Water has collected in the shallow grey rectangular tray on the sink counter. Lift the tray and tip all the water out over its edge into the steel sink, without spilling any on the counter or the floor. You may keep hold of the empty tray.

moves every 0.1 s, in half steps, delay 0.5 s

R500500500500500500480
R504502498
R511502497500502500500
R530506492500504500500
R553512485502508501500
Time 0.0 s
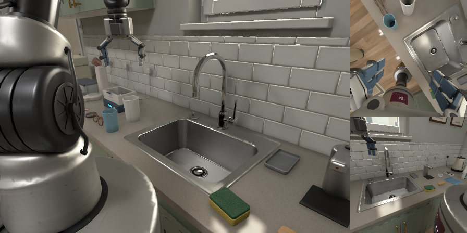C523 R455533445500600500600500495120e453453365

R580520475502512501500
R599522470503514499500
R612528468503516499500
R619528468503518499500
R621530465501518498500
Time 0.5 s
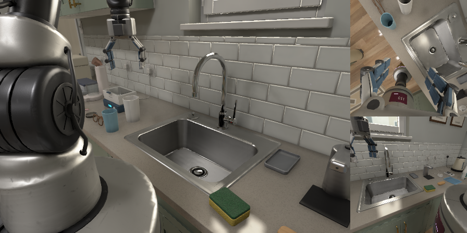C523 R459534444500600500600500493100e454453364

R624530464501518498500
R621532465501518498500
R623532466502518497500
R621536465502516497500
R621536465501518498500
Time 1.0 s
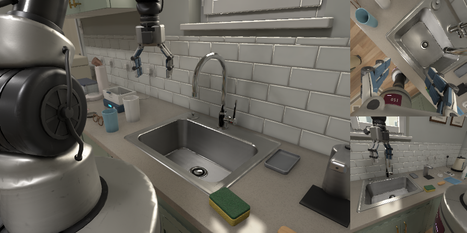C523 R485541436500600503598501479100e463451360

R621536465501518498500
R620538466502518497500
R620542466502518497500
R617542467502518497500
R617546467502516497500
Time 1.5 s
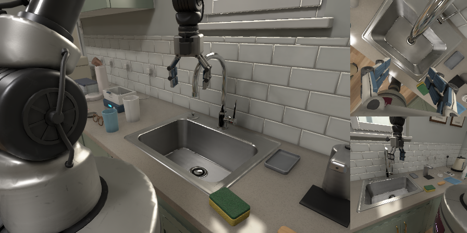C523 R516549426501600504594501465100e476453358

R617550467502518497500
R614554468504518498500
R613558469502518497500
R609564469502518497500
R605572472501518498500
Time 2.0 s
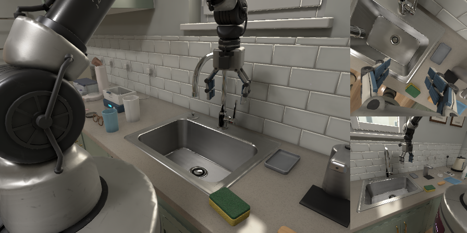C523 R547560417503600505587500450100e492460359

R594582474502518497500
R580590478502516497500
R558588485502514497500
R537582492502512497500
R520564498501510498500
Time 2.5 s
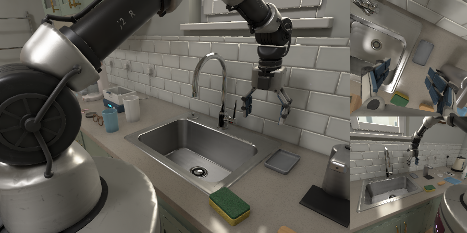C523 R575574408505600506578500437100e510476359

R507540500501506498500
R501516503
R499506502
R499502502
hold
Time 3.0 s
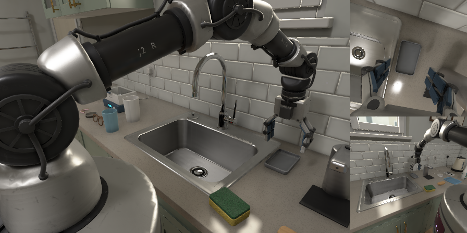C523 R591596403507600507569500428100e523496358

hold
R499510506
R497522512
R496542514
R498550511500498500500
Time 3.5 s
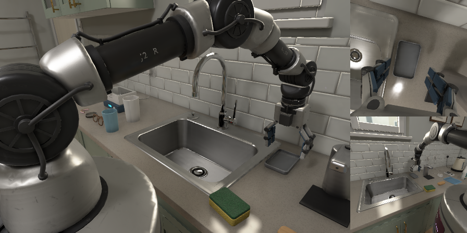C523 R592599403508599507568500427100e524500359

R497554505
R501544503
R500528500
R500514500
R500506500
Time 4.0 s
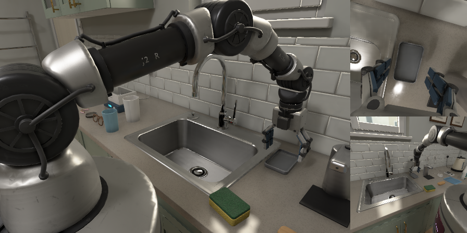C523 R591605405507599507568500427100e524504360

hold
hold
R500500500500500500473
hold
hold
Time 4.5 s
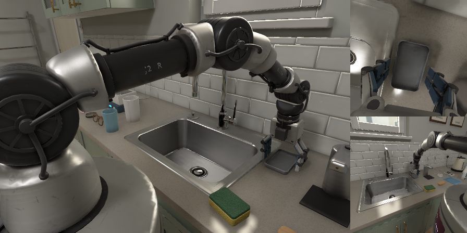C523 R591613405507599507569500427100e526511361

hold
hold
hold
hold
hold
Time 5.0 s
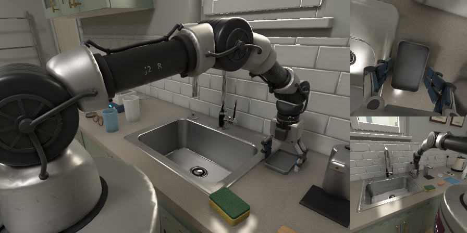C523 R591613405507599507569500427092e526511361

R500498500500500500490
R500490500
R497480501
R492462505
R486452508
R486458508
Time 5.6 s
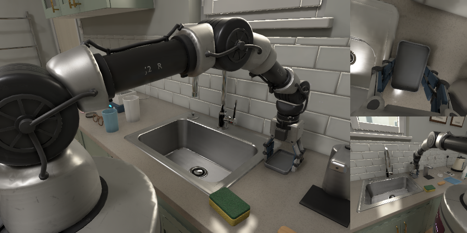C523 R591613405507599507569500427080e526511361

R487474506
R494488503
hold
hold
hold
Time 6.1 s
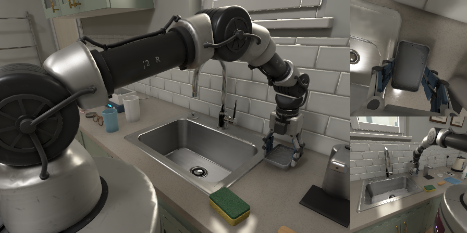C523 R590607406508599507569500427079e524505361

hold
hold
hold
R497498501499498497500
R490498501500496496500
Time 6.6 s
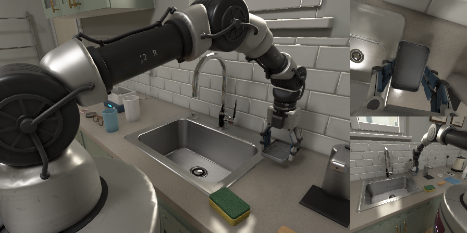C523 R588603407507599507569500427079e523502361

R476496505500490496500
R464494506499486497500
R447494511498480499500
R432494513499474502500
R416496516500466504500
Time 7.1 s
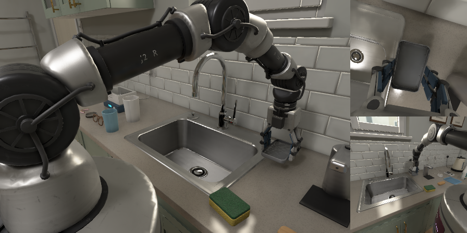C523 R588603407508599507569500428079e523502362

R405498518500460504500
R397506521500458504500
R394510521500458504500
R394514521501458505500
R402518521502460504500
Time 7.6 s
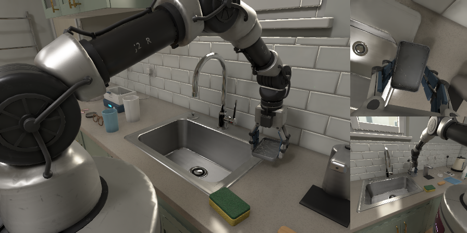C523 R577602409509599508579498439079e518492363

R412520520501464503500
R425522516501468503500
R441522514498474499500
R454524510497482494500
R471524506492490486500
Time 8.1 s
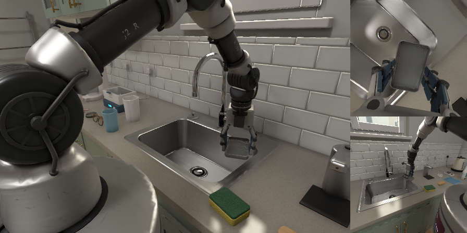C523 R552604415502599510596501471079e508483368

R485524503490494482500
R492524502487498478500
R496526502485500477500
R495526504485500475500
R495526504484500472500
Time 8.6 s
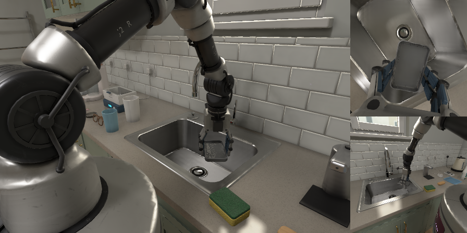C523 R534610419501600509600500497079e501482373

R492524505482500468500
R490522506477500463500
R489512507474500457500
R485502510471500450500
R480486514470498445500
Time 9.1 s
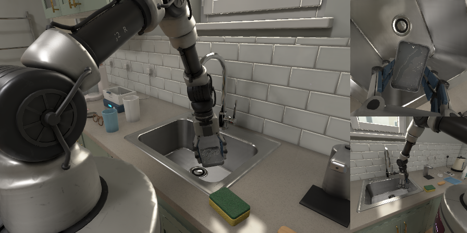C523 R531616420518598498598482500079e494486381

R475472515468498444500
R473462514468500444500
R473460514467502446500
R473462514469500449500
R474466513473500456500
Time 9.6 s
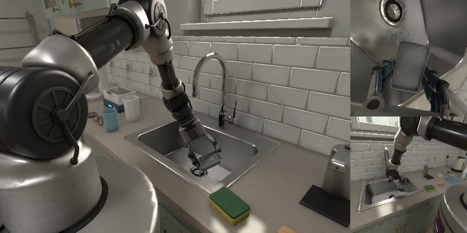C523 R529620421549584479587451508079e481498393

R479470508477500463500
R485478505483502474500
R493488500490502485500
hold
hold
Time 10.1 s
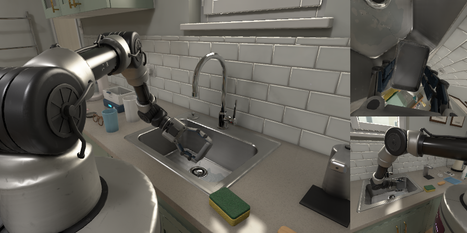C523 R523612426580545461556422526079e464518401

hold
hold
R500500500
hold
hold
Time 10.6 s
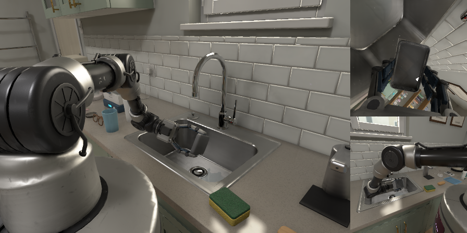C523 R519607427587523456540416536079e459530402

hold
hold
R500500500503498506500
R502498501508498514500
R503494499519500530500
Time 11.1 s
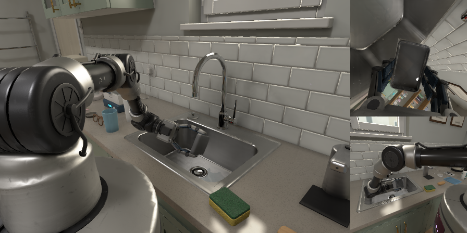C523 R519607427587523456540416536079e459531402

R503494499528502547500
R504492498534502560500
R504494498537502566500
R504496498539500567500
R504496498539500567500
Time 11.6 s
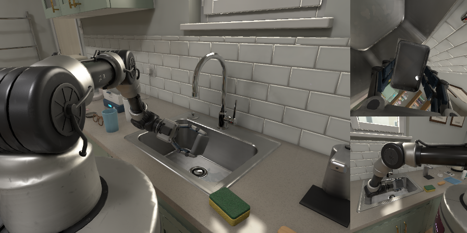C523 R519607427586528458544417535079e460527402

R502498497539500567500
R503498499538502565500
R504500500535502558500
R504500500531500551500
R504502500525498540500
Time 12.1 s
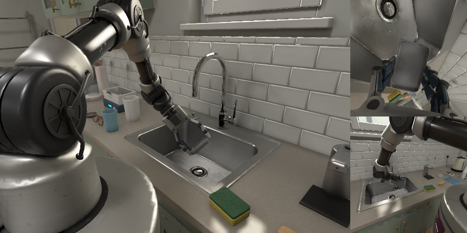C523 R520606427560575473580441512079e470493394

R503502502517498526500
R501502503508500514500
R499502502503500506500
hold
hold
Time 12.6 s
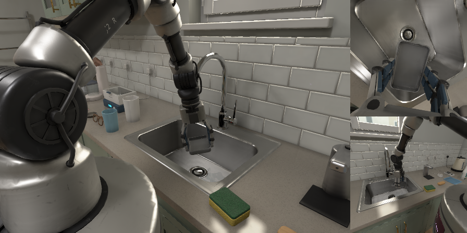C523 R521606426513599502599487499079e488478380

hold
hold
hold
hold
hold
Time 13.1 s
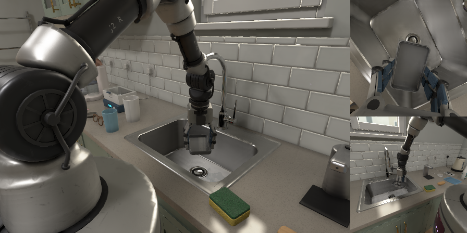C523 R521606426500599511600500499079e493478376

hold
hold
hold
hold
hold
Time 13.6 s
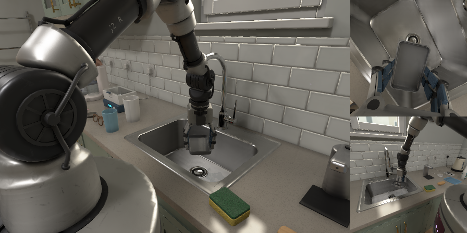C523 R521606426500599511600500499079e493478376

hold
hold
hold
hold
hold
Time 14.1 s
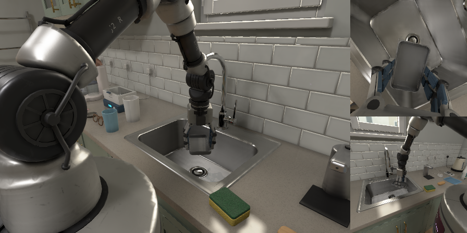C523 R521606426500599511600500499079e493478376

hold
hold
hold
hold
hold
